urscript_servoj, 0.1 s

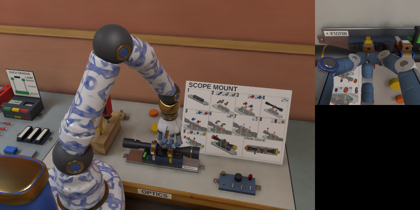R joints 59 21 23 127 -10 30 -88, 361 -223 123, 9 0 -100, 51 86 4, 4, tips 0 -10 146, 9 5 146, -9 5 146. Torso joints 577. Base. Camera -491 -384 915, 80 19 -57, 22 -98 -3
servoj([1.0294, 0.3642, 0.4023, 2.2150, -0.1746, 0.5226, -1.5363])
rq_move(247)
set_thumb([0.000, -0.010, 0.146])
set_index([0.009, 0.005, 0.146])
set_middle([-0.009, 0.005, 0.146])
set_torso([0.577])
set_base([0.000, 0.000, 0.0000])

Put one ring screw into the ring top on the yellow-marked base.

servoj([1.0286, 0.3687, 0.4014, 2.2232, -0.1796, 0.5110, -1.5402])
rq_move(255)
set_thumb([0.000, -0.006, 0.143])
set_index([0.002, 0.001, 0.142])
set_middle([-0.002, 0.000, 0.142])
set_base([0.000, 0.000, -0.0001])
